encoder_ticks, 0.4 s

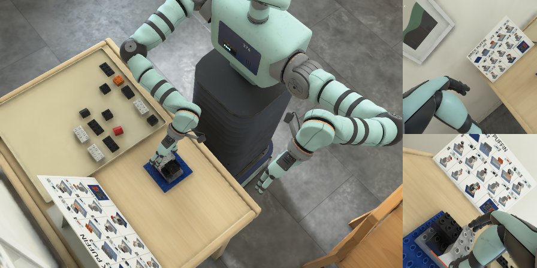R joints 80 19 -77 96 73 -110 132, 474 61 927, 1 0 -100, 100 -6 1, 69, tips 12 1 104, 17 82 106, 3 82 105. L joints 11 107 30 109 132 -100 61, 399 395 1253, 0 0 -100, -100 0 0, 81, tips 13 10 103, 18 -89 104, 3 -90 105. Torso joints 274. Base. Camera 876 514 2324, -36 -28 -89, -72 69 7
2960,2267,1172,3135,2882,798,3548,69,12,1,104,17,82,106,3,82,105,2176,3269,2385,3286,3551,908,2736,81,13,10,103,18,-89,104,3,-90,105,274,0,0,2048

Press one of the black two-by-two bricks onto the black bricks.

2989,2278,1194,3153,2931,764,3559,78,12,-6,104,17,87,105,3,84,105,2176,3269,2385,3286,3550,909,2736,81,13,10,103,18,-89,104,3,-90,105,274,0,0,2048
